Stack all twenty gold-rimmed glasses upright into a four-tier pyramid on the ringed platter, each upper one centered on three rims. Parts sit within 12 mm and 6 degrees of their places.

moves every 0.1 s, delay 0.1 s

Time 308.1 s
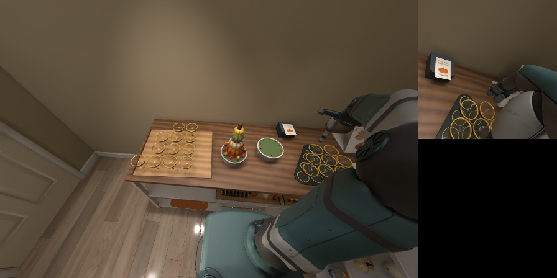C550 R616611356501600500560499580096t515491624i521603625m504604625e551530265

R441499514499485499500
R441499514499484499500
R441499514499484499500
R441499513499484499500
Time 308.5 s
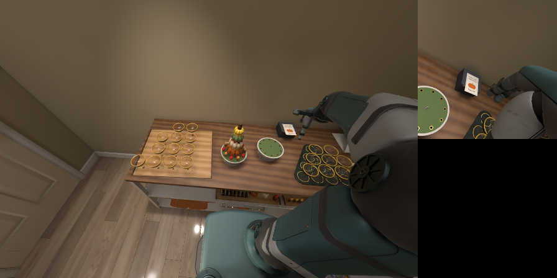C550 R595610360504600500542498591096t515491624i521603625m504604625e545530259

R440499513499484499500
R440500513499483499500
R440499513500483499500
R440499513500483499500
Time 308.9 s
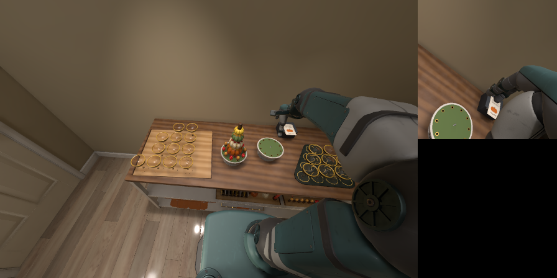C550 R571610365506600500519499598096t515491624i521603625m504604625e544530255

R439499513500483499500
R439499513500483499500
R439499512500483499500
R439499512500483499500
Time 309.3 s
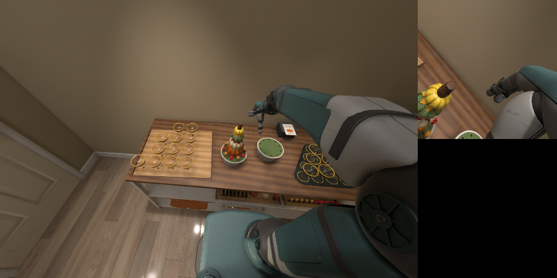C550 R547609369508600502493499600096t515491624i521603625m504604625e545530256

R439499512500483499500
R439499511500483499500
R439499511501484499500
R439499511501484499500
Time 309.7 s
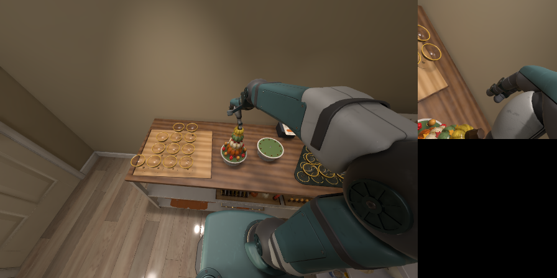C550 R523608374511599504469499595096t515491624i521603625m504604625e544530262

R439499511501485499500
R440500511500486499500
R440500510501486499500
R440502510501486499500
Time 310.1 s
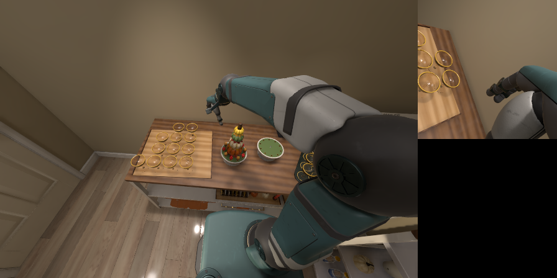C550 R499608378512599507449500586096t515491624i521603625m504604625e540531272

R442510510501488499500
R446522509501489499500
R454534508501491500500
R462544506501493500500
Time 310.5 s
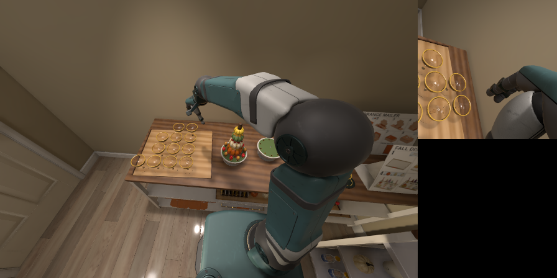C550 R477616382513599510436501577096t515491624i521603625m504604625e531535283

R471550505501495500500
R477554504501496500500
R483556503501497500500
R487557501501497500500
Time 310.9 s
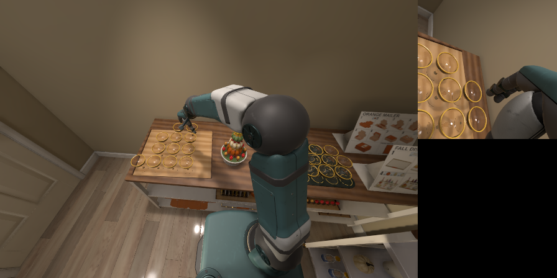C550 R467638384513599511431500572096t515491624i521603625m504604625e523541294

R491556500
R493556500500499500500
R495556501
R497554501
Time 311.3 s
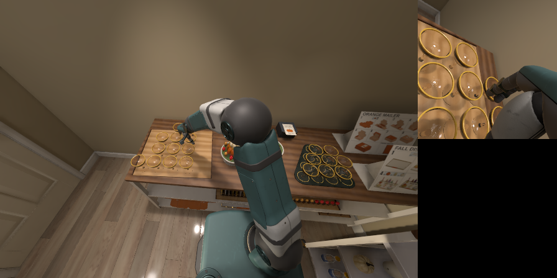C550 R464666384513599512429501571096t515491624i521603625m504604625e515551305

R498543500
R499530499
R500515499
hold
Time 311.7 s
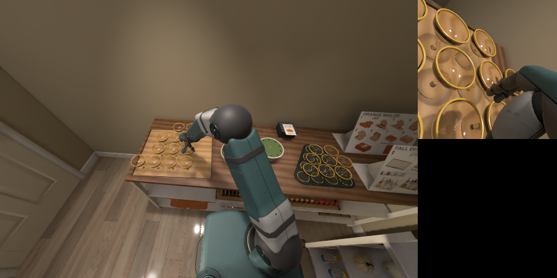C550 R464677384512599512429500571096t515491624i521603625m504604625e511558311

R500500500
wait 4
R501500501
hold
R500500500
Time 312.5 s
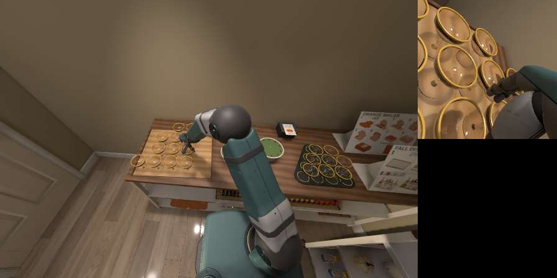C550 R464677385512599512429500571096t515491624i521603625m504604625e511558311

hold
hold
R500509500
R501518500
R500521500
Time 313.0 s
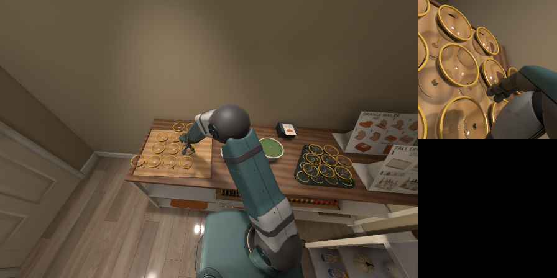C550 R464681384512599512429500571096t515491624i521603625m504604625e510560313

R500517500
R500510500
hold
R500500500
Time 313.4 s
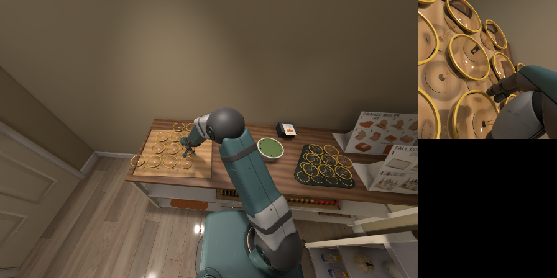C550 R464686385512599512429500571096t515491624i521603625m504604625e509563315

hold
Rt500506500i500495500m500495500
hold
Rt500506500i500495500m500495500
Rt500505500i500496500m500495500
Rt500506500i500495500m500495500
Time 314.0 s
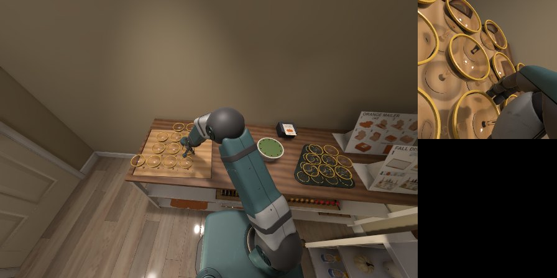C550 R464686385512599512429500571086t515497624i521597625m504599625e509563315

Rt500506500i500495500m500495500
Rt500506500i500495500m500495500
Rt500501500i500501500m500495500
Rt500505500i500498500m500499500
Rt500512501i500493501m500498500
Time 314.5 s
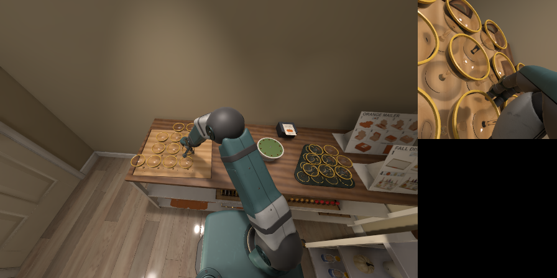C550 R464686384512599512429500571077t515502624i521593625m504593625e509563315

Rt500520500i500488501m500496500
Rt501522500i500486501m500494500
Rm500493500
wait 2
R500486500i499486500
R500471500
